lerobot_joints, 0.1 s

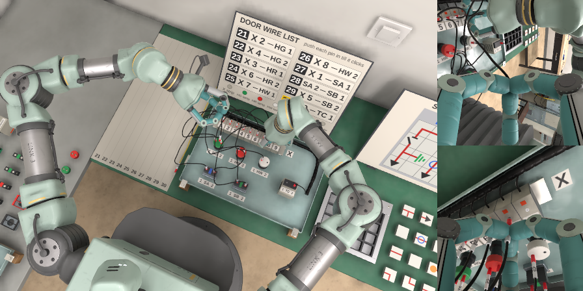R joints 91 24 -103 81 -109 90 -2, 558 -112 95, -4 8 -100, -86 -51 -1, 0, tips 0 -10 132, 6 4 131, -6 4 132. L joints 100 44 -97 102 -55 50 -39, 502 31 308, 1 -85 -53, 43 -48 77, 0, tips 0 6 133, 6 -4 134, -9 -5 131. Torso joints 386. Base. Camera 191 -98 1196, 24 11 -96, 41 -91 0
{"right_j1.pos": 90.9, "right_j2.pos": 24.4, "right_j3.pos": -102.6, "right_j4.pos": 80.7, "right_j5.pos": -109.1, "right_j6.pos": 89.7, "right_j7.pos": -2.1, "right_grip.pos": 0, "right_thumb_x.pos": 0.0, "right_thumb_y.pos": -9.7, "right_thumb_z.pos": 131.8, "right_index_x.pos": 6.3, "right_index_y.pos": 3.6, "right_index_z.pos": 131.4, "right_middle_x.pos": -6.2, "right_middle_y.pos": 3.5, "right_middle_z.pos": 132.2, "left_j1.pos": 100.5, "left_j2.pos": 43.9, "left_j3.pos": -96.9, "left_j4.pos": 101.8, "left_j5.pos": -55.0, "left_j6.pos": 50.1, "left_j7.pos": -38.9, "left_grip.pos": 0, "left_thumb_x.pos": 0.0, "left_thumb_y.pos": 6.1, "left_thumb_z.pos": 133.3, "left_index_x.pos": 5.5, "left_index_y.pos": -4.3, "left_index_z.pos": 133.8, "left_middle_x.pos": -8.8, "left_middle_y.pos": -5.3, "left_middle_z.pos": 130.5, "t1.pos": 385.9, "forward.pos": 0.0, "left.pos": 0.0, "turn_left.pos": 0.0}

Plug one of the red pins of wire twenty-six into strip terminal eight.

{"right_j1.pos": 89.2, "right_j2.pos": 24.0, "right_j3.pos": -102.9, "right_j4.pos": 79.3, "right_j5.pos": -109.5, "right_j6.pos": 88.4, "right_j7.pos": -2.3, "right_grip.pos": 8, "right_thumb_x.pos": 0.0, "right_thumb_y.pos": 8.3, "right_thumb_z.pos": 116.8, "right_index_x.pos": -14.7, "right_index_y.pos": -9.4, "right_index_z.pos": 109.4, "right_middle_x.pos": 14.8, "right_middle_y.pos": -12.5, "right_middle_z.pos": 109.3, "left_j1.pos": 100.3, "left_j2.pos": 43.7, "left_j3.pos": -96.9, "left_j4.pos": 101.4, "left_j5.pos": -54.9, "left_j6.pos": 50.4, "left_j7.pos": -39.2, "left_grip.pos": 0, "left_thumb_x.pos": 0.0, "left_thumb_y.pos": 2.5, "left_thumb_z.pos": 131.1, "left_index_x.pos": -0.4, "left_index_y.pos": 0.8, "left_index_z.pos": 129.0, "left_middle_x.pos": -7.8, "left_middle_y.pos": -4.7, "left_middle_z.pos": 130.0, "t1.pos": 385.7, "forward.pos": 0.0, "left.pos": 0.2, "turn_left.pos": 0.0}
